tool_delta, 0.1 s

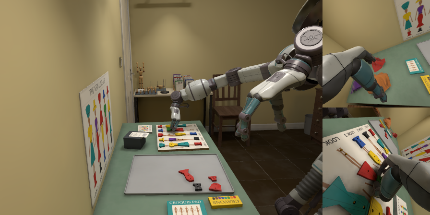R 65 630 1658, -30 95 -4, 2 -3 -100, 8, tips 25 39 133, 27 79 134, 9 56 79. L 277 242 640, -2 100 -1, 93 3 36, 119, tips 22 14 152, 30 -130 154, 6 -130 154. Base. Camera 645, -1 26 96, 100 2 0

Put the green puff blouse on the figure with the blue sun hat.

R500499497500500500492t501505498i501496499m500500500 L501500500 B500500500
